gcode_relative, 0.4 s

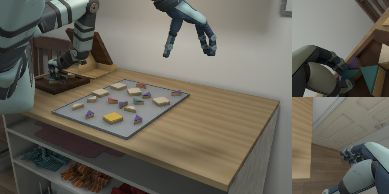R 481 -251 337, 0 0 -100, 100 0 0, 81, tips 13 -10 103, 18 89 104, 3 90 105, -11 90 102. L 187 607 42, -25 36 -90, 51 -74 -44, 17, tips 13 -24 105, 20 -54 105, 5 -54 106, -8 -35 50. Base. Camera 196 -854 499, 28 88 -38, 96 -30 0

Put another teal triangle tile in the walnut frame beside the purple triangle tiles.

T2 G91 G1 X-1.9 Y2.2 Z-0.7 A0.0 B0.0 C0.0 S20.6
T2 M100 (thumb) -0.1 5.7 0.8
T2 M100 (index) 0.1 -2.5 0.4
T2 M100 (middle) 0.0 -3.0 0.5
